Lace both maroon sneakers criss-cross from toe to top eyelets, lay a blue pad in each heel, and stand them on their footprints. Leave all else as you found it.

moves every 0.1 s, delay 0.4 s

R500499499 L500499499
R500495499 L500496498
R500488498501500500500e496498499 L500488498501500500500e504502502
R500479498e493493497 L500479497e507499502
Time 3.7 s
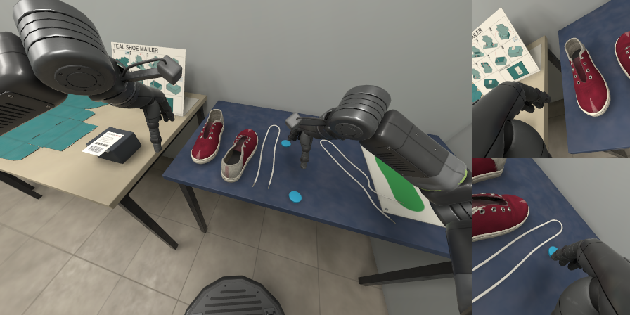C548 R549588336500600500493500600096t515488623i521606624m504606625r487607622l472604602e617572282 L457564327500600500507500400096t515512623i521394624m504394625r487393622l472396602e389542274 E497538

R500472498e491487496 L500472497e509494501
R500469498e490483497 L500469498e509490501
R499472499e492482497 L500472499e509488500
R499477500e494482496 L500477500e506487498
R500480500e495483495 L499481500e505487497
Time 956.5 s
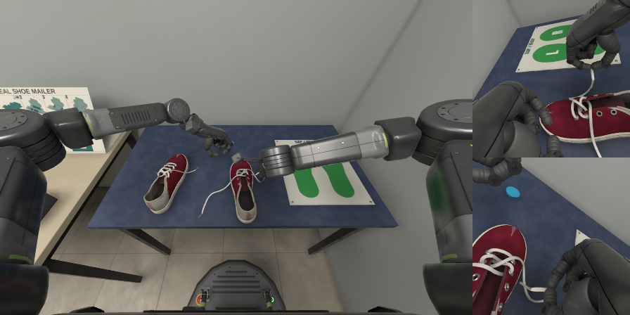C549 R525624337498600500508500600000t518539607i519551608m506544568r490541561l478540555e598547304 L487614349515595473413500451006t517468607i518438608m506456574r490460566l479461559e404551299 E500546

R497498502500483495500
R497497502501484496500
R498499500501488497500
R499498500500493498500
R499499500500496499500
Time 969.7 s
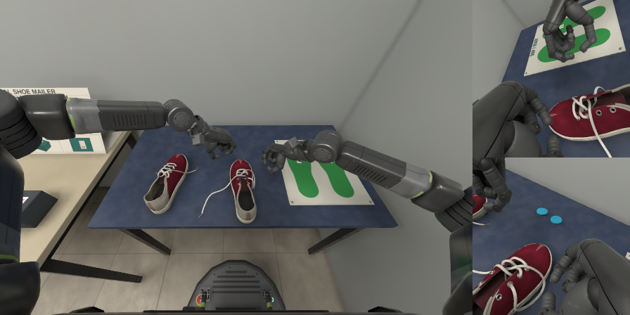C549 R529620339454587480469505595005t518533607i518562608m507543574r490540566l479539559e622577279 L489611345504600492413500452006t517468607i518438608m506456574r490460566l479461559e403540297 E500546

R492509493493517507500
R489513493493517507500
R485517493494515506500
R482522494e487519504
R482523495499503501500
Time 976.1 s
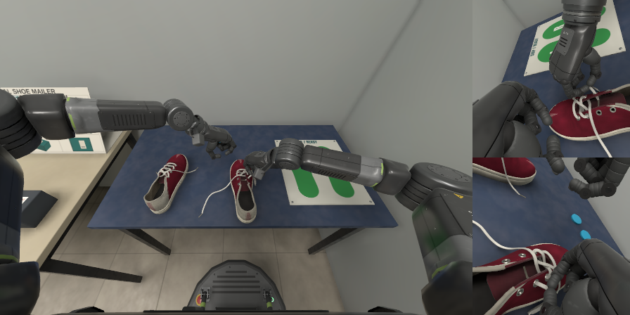C549 R517632339494600495434500575000t518538607i519551609m507544564r490542558l478541552e608577293 L489611345504600492413500452006t517468607i518438608m506456574r490460566l479461559e403540297 E500546

R501500500495502507500
R500499500498501504500
hold
hold
hold
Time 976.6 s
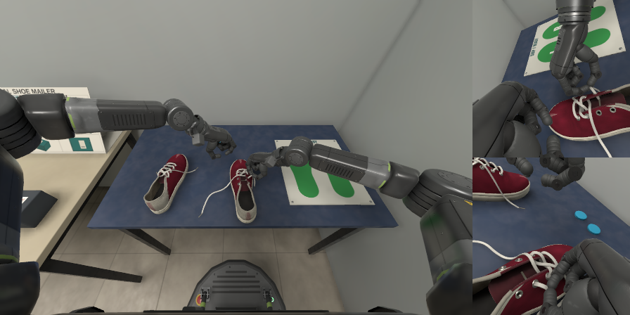C549 R517632339472594478438500579000t518538607i519551609m507544564r490542558l478541552e612578290 L489611345504600492412500452006t517468607i518438608m506456574r490460566l479461559e403540297 E500546

hold
R499499498
R499500498
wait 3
L501501498501497500500t500499500e503492501
L503502497502492500500t500497499i500503499m500500499r500500499l500500499
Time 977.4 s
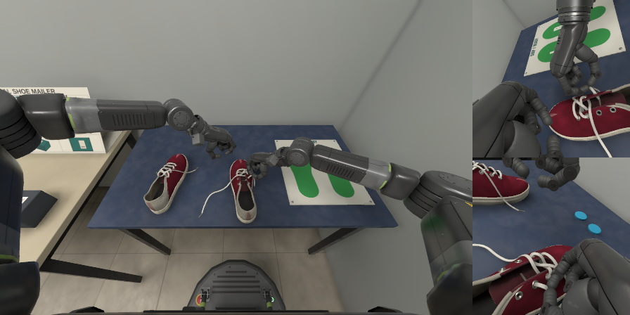C549 R517633339470593477439500579000t518538607i519551609m507544564r490542558l478541552e612579289 L489611345504600492413500452006t517468607i518438608m506456574r490460566l479461559e403540297 E500546

L505504495504487501500t500500499i499500500m500500501r500500501l501500500
L507505492505484500500t500498499i500502499m500500499r500500499l500500499e510479500
L507506490505483500500t500501500i500500501m500500501r500500501l500500501e506491501
L508506491505481499500t500500501
L508506492506480499500
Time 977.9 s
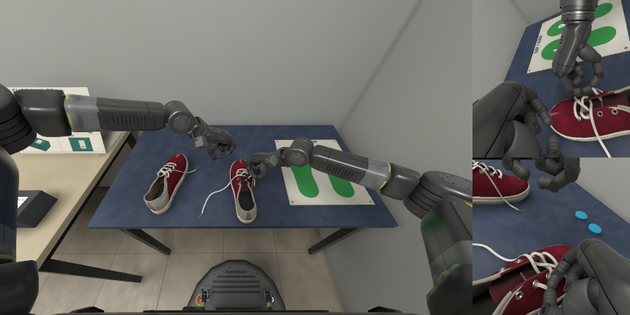C549 R517633339470593477439500579000t518538607i519551609m507544564r490542558l478541552e612579289 L490611344505600494416501446003t517466606i518440607m506456573r490460566l479461559e404537297 E500546

L508506493507480499500
L508506493507480499500
L509506493506480499500
L509506492506481499500e519516512
L509506492506481499500
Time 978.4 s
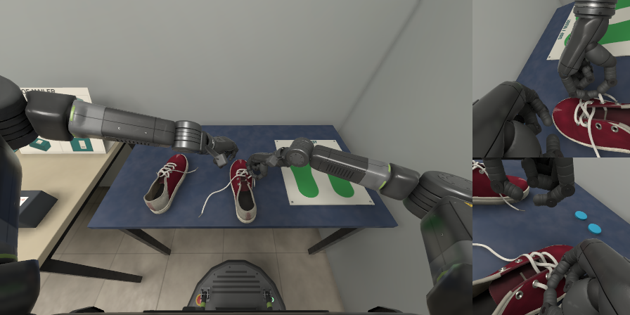C549 R517633339470593477439500579000t518538607i519551609m507544564r490542558l478541552e612579289 L494615341505600505437507423004t517467607i518439608m506456574r490460566l479461560e407535298 E500546

L509506492506481500500
R500498499 L508506492506480500500
L508507492506480500500
L508507492506481499500
L508507492506481499500e535516509
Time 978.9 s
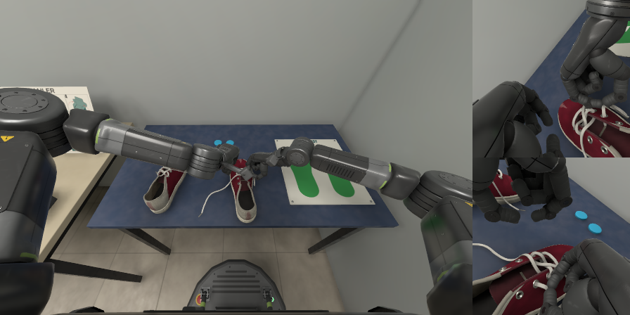C549 R516632338470593477439500579000t518538607i519551609m507544564r490542558l478541552e612579289 L498618338502599517466516407004t517467607i518439608m506456574r490460566l479461560e413544303 E500546

L509508492505481500500
L510511493505483500500
L510516495504485500500
L509519499503491500500
L508521501
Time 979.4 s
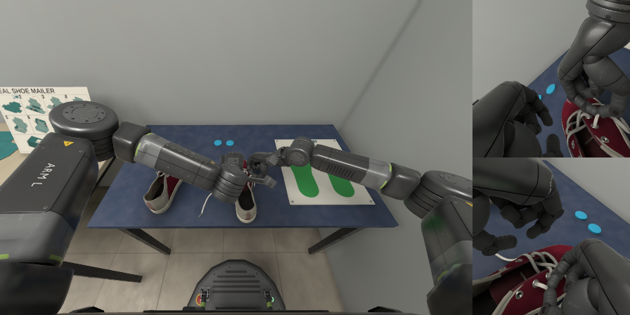C549 R517632339470593477439500579000t518538607i519551609m507544564r490542558l478541552e612579289 L502622335496596526498526403004t517467607i518439608m506456574r490460566l479461560e428553309 E500546

L504519501501499500500e510511499
L501515500
L500510500
L499508500
L499504499
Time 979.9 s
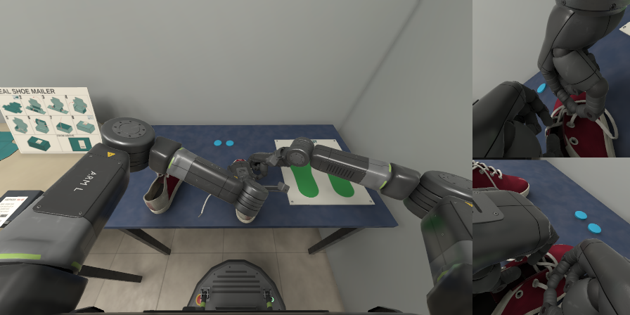C549 R516633339470593477439500579000t518538607i519551609m507544564r490542558l478541552e612579289 L507631334491595530515531406004t517467607i518439608m506456574r490460566l479461560e442564311 E500546

L499503499
hold
hold
hold
R499500499499501500500 Lm500501503
R499502498499502500500
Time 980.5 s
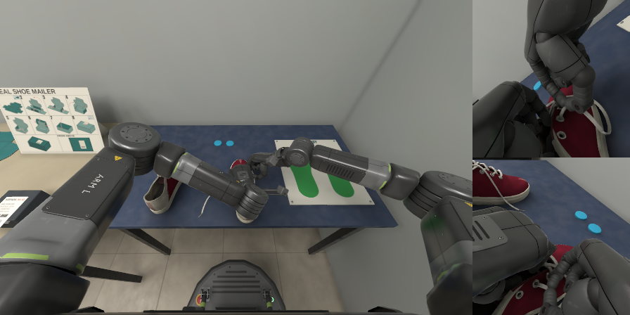C549 R516633339470593477439500579000t518538607i519551609m507544564r490542558l478541552e612579289 L507635335491595530515531406004t517467607i518439608m506456572r490460566l479461560e444567311 E500546

R499503498499503500500
R499502498500503501500 Lm500501504
hold
hold
Lm499500504
hold
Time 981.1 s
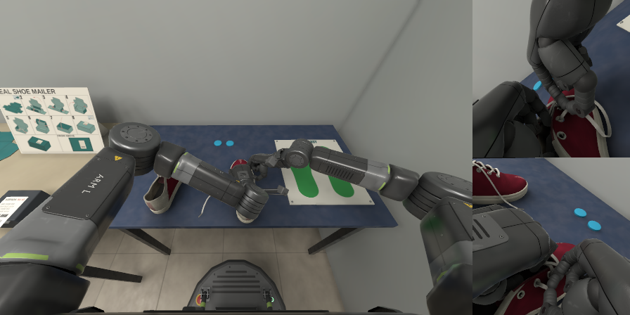C549 R516634338469592477441501581000t518538607i519551609m507544564r490542558l478541552e612580289 L507635335491595530515531406003t517467607i518440608m506457573r490460566l479461560e444567311 E500546

hold
Lm500500504
hold
R499499501
Lm500499504
hold
Lm500499505
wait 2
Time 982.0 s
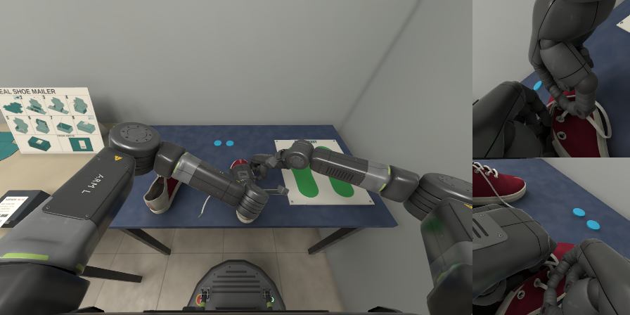C549 R516634339468592477442500581000t518538607i519551609m507544564r490542558l478541552e612580289 L507635335491595530515531406003t517467607i518440608m506457574r490460566l479461560e444567311 E500546

Lt500495500i500506500m500500501
hold
Li501506500
Li501506499m500500501
Li501506499
Lt500499500
Lt500496499i500505498
Lt500495499
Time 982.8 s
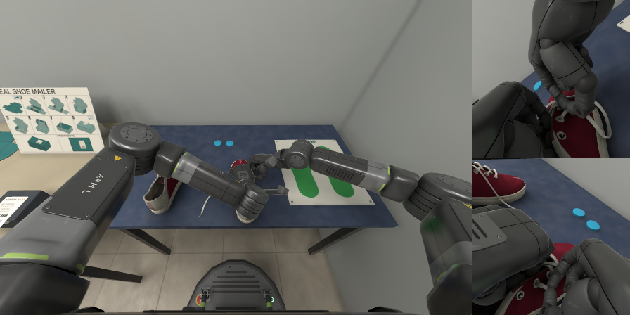C549 R516634339468592477442500581000t518538607i519551609m507544564r490542558l478541552e612580289 L507635335491595530515531406000t517462607i519445609m506457573r490460566l479461560e444567311 E500546

Lt500497499i500501499
Lt501497497i501504497m500500501r500500499l500500499
Lt501495497i502506496m500500498r500500497l501500497
Li501506496m500500497
Lm500500497r500500497
L498501498m500500497r500500497l500500497
Lm500500497r500500497
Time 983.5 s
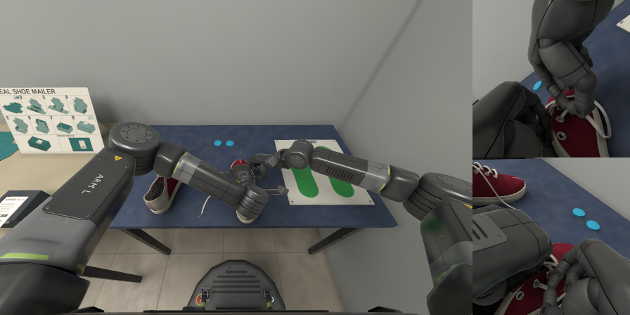C549 R516634339468592477442500581000t518538607i519551609m507544564r490542558l478541552e612580289 L507635335491595530515531406000t517462607i519448609m507456572r490460566l478461559e444567311 E500546

Lm500500497r500500497
Lm500500497r500500497l501499498
Lr500499498
L499498499r500499498l500499498
L499496499
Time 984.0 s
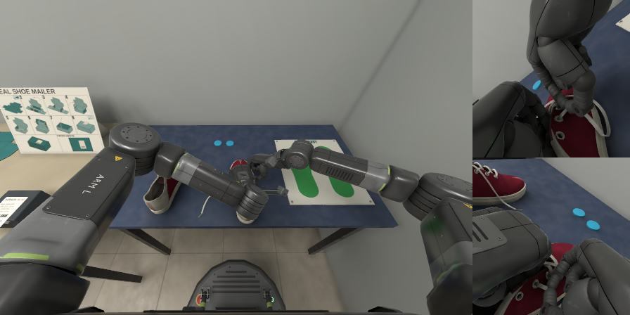C549 R516634338468592477442500581000t518538607i519551609m507544564r490542558l478541552e612580288 L507636335491595530515531406000t518462607i519449608m507455567r490460561l479461555e444567311 E500546

Lr499499499l500499499
Lt500496498i501504497r499498500
Li501504498m500500501r500499501l500500501
Lm500501502
Lr500500502l500501502
Rt500504497i501496497m500500501 Lm500500502
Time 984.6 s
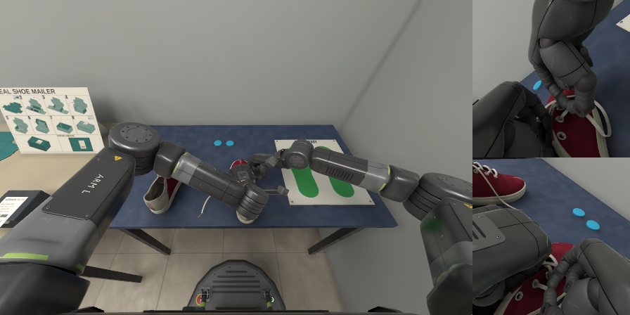C549 R516634339468592477442500581000t518538607i519551609m507544564r490542558l478541552e612580288 L507635335491595530515531406000t518462607i519449608m507455565r490459558l479459552e444567310 E500546

Rt500500498i500502498m499501503r500500503l501498502
Rt500496499i499508499m499499504r500499504l500499503
Rt500494500i499510500m500499508r500499507l500498506
Rl500499505
Rm500500505r500499504l501499504 L500499499
Rt500499500r500500502
hold
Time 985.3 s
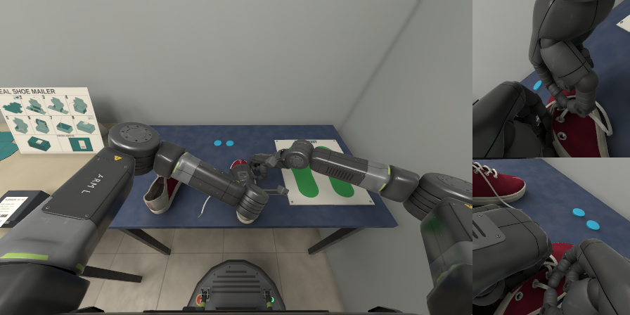C549 R516634339468592477442500581000t518536606i519556607m506544568r490541561l478540555e612580288 L507635335491595530515531406000t518462607i519448609m507456568r490458560l478460554e444567310 E500546

R503496500
R509489502
R516481504501497499500
R522476506503493497500
R525475506506489494500
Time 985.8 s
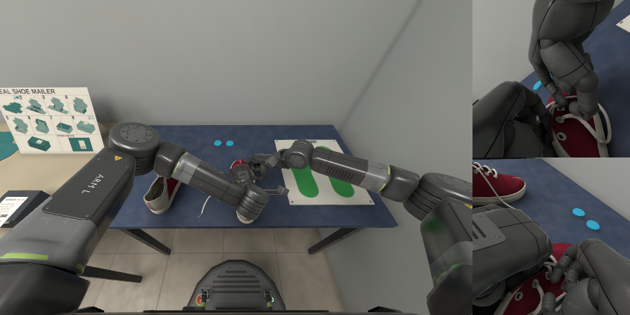C549 R516634339468592477442500581006t518532606i518562608m506544574r490540566l479539559e612580288 L507635335491595530515531406000t518462607i519448609m507456568r490458560l478460554e444567310 E500546

R526475506507485493500
R526475505508483492500
R527475506508482492500
R526476505508483493500
R526477505508483493500e506485497
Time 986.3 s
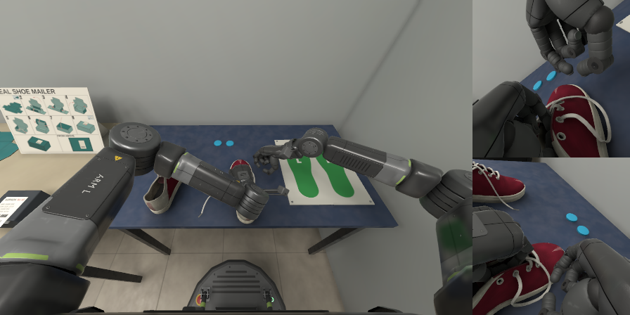C549 R526625342475595479433499575006t518532606i518562608m506544574r490541566l479539559e616575286 L507635335491595530515531406000t518462607i519448609m507456568r490458560l478460554e444567310 E500546

R521481504507486494500
R515485503505490495500
R508491501503494497500
R503495500
hold
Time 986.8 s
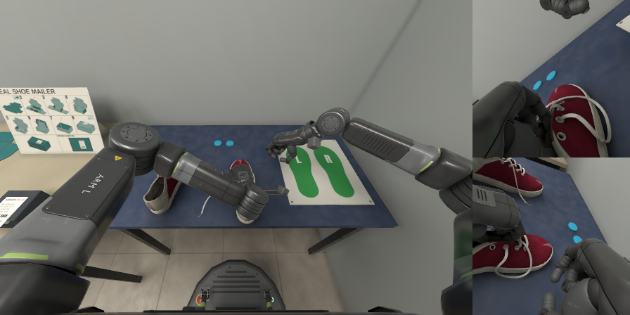C549 R541614345492599489415499552006t518532606i518562608m506544574r490541566l479539559e620568285 L507635335491595530515531406000t518462607i519448609m507456568r490458560l478460554e444567310 E500546

hold
R499499499 L500496500
L501493500
L501491500
L500490499
L498488499
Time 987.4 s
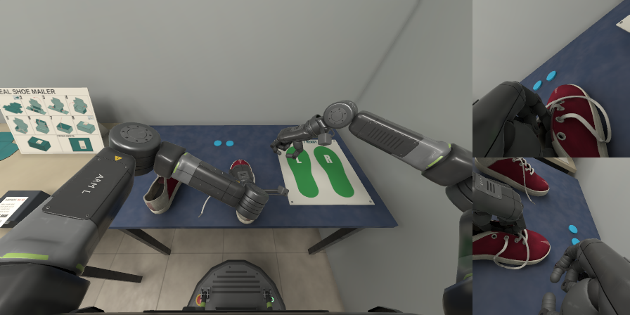C549 R544611346496600492411500545006t518532606i518562608m506544574r490541566l479539559e621565284 L507635335491595530515531406000t518462607i519448609m507456568r490458560l478460554e444567310 E500546

L496487498
L497491499e498492501
L498495499
hold
hold
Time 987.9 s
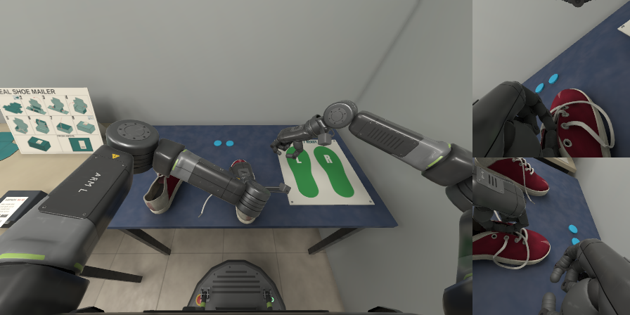C549 R544611346496600492411500546006t518532606i518562608m506544574r490541566l479539559e621565284 L508631335491595530515531406000t518462607i519448609m507456568r490458560l478460554e443565311 E500546

hold
L496496499499501502500
L493492500497503504500
L490490502495505508500
L489492503493507511500
L488492504492509513500
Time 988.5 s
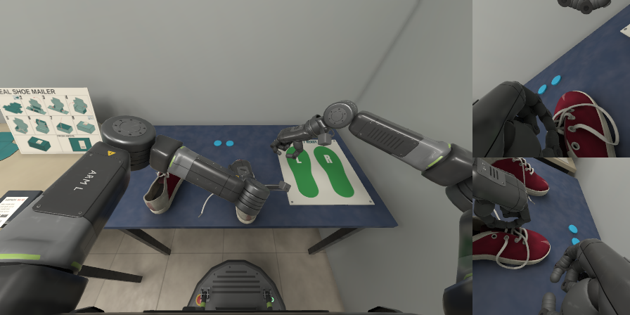C549 R544611346496600492411500546006t518532606i518562608m506544574r490541566l479539559e621565284 L507629335491595530515531406000t518462607i519448609m507456568r490458560l478460554e443563311 E500546

L488492505491509514500
L487492504491509514500e495480500
L487493504491509514500e498480499
L486492505491510514500
L484490508492511514500
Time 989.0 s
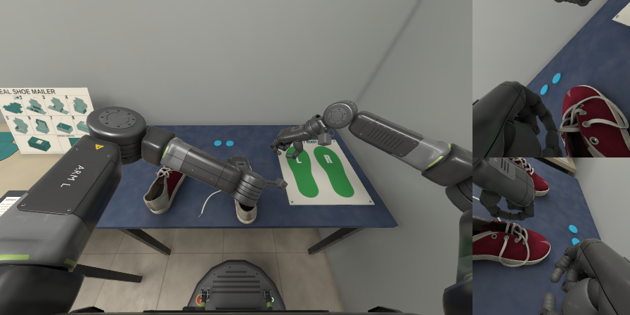C549 R544611346496600492411500546006t518532606i518562608m506544574r490541566l479539559e621565284 L502626336480595522502523403000t518462607i519448609m507456568r490458560l478460554e439556311 E500546

L481487512494512511500
L480483516496513507500
L478481519498513503500
L478481521499512501500
L477479523500512500500
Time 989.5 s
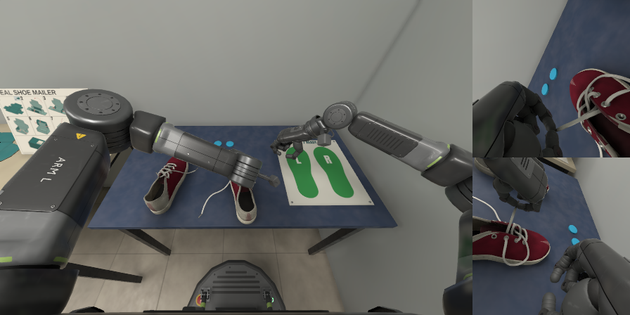C549 R544611346496600492411500546006t518532606i518562608m506544574r490541566l479539559e620566284 L495623338460591513482505402000t518462607i519448609m507456568r490458560l478460554e437548311 E500546

L478479523500512500500
L478479522501512500500r500501500e469487487
L478480521501512500500e473488486
L480482519500509499500
L482485515500506499500
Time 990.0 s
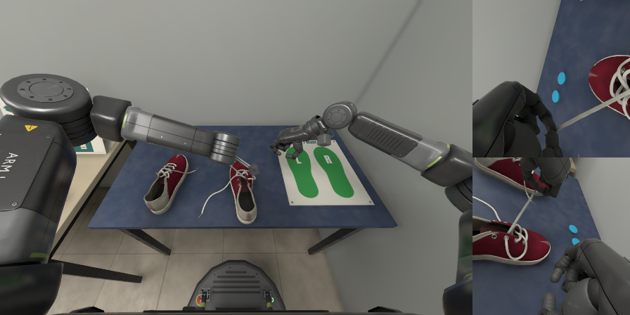C549 R544611346496600492411500546006t518532606i518562608m506544574r490541566l479539559e621566284 L485614348457588518461499408000t518462607i519448609m507456568r490458560l478460554e423540307 E500546

L485486511
L487489508
L491493504
L496497501
hold
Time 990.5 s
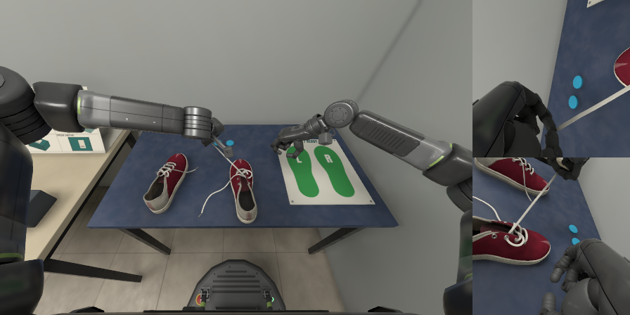C549 R544610346496600492411500546006t518532606i518562608m506544574r490541566l479539559e621565284 L475604358461588525445500416000t518462607i519448609m507456568r490459560l478460554e410534300 E500546

L500499499
hold
hold
hold
L497497500
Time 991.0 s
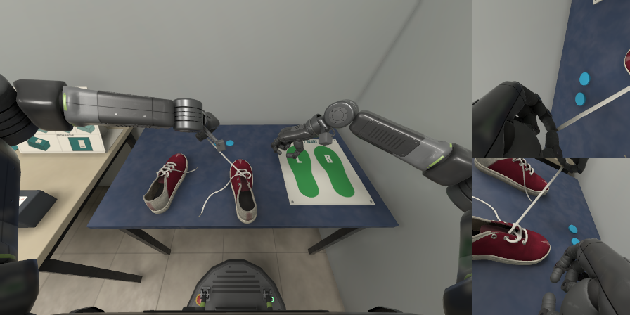C549 R544610346496600492411500546006t518532606i518562608m506544574r490541566l479539559e621565284 L471601361461588526445500417000t518462607i519448609m507456568r490459560l478460554e407533298 E500546

L495496502
L494494503500500501500
L494495503
L494494503
L494495502
L496496501
hold
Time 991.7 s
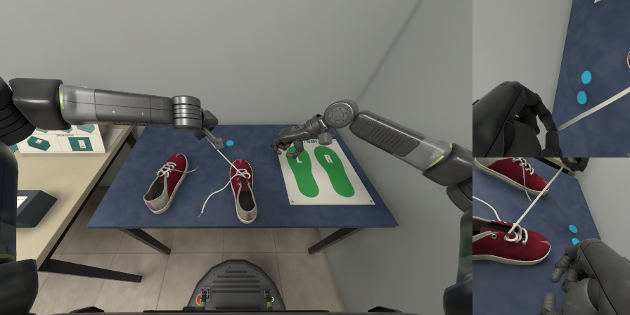C549 R544610346496600492411500546006t518532606i518562608m506544574r490541566l479539559e621565284 L470600362460588526445500417000t518462607i519448609m507456568r490459560l478460554e407533297 E500546

hold
hold
L502513497499500499500e502505503
L504529496498500497500e503514506
L506545494498500496500e504524508
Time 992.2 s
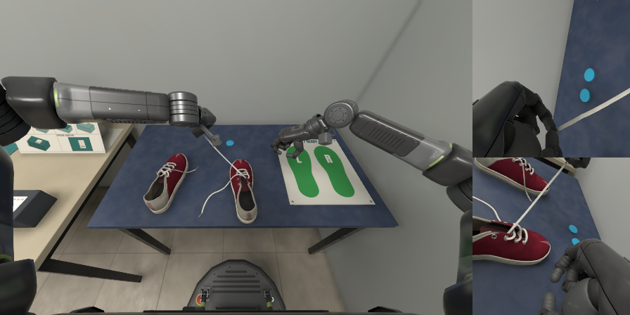C549 R544610346496600492411500546006t518532606i518562608m506544574r490541566l479539559e621565284 L468599363460588526445500417000t518462607i519448609m507456568r490459560l478460554e406532296 E500546

L507552494498500496500e506531510
L508555493497500495500e506534509
L507555493497500495500e507536508
L505549493498496495500e507534506
L503541493498492495500
